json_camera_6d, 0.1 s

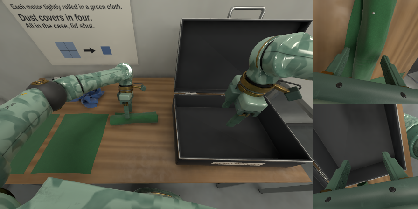R 244 32 403, -1 62 79, -15 78 -61, 66. L -150 45 634, -1 91 41, 2 42 -91, 64. Base. Head 8 52. Camera 569, 0 -62 -78
{"right": {"position": [0.244, 0.032, 0.403], "rotation": [0.989, 0.121, -0.088, -0.150, 0.777, -0.611], "gripper": 0.066}, "left": {"position": [-0.150, 0.045, 0.634], "rotation": [1.000, -0.001, 0.017, 0.016, 0.415, -0.910], "gripper": 0.064}, "base": [0.000, 0.000, 0.000], "head": [0.148, 0.899]}

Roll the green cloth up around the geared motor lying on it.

{"right": {"position": [0.244, 0.032, 0.403], "rotation": [0.989, 0.121, -0.089, -0.150, 0.777, -0.611], "gripper": 0.066}, "left": {"position": [-0.149, 0.045, 0.631], "rotation": [1.000, -0.004, 0.017, 0.016, 0.545, -0.839], "gripper": 0.064}, "base": [0.000, 0.000, 0.000], "head": [0.146, 0.898]}
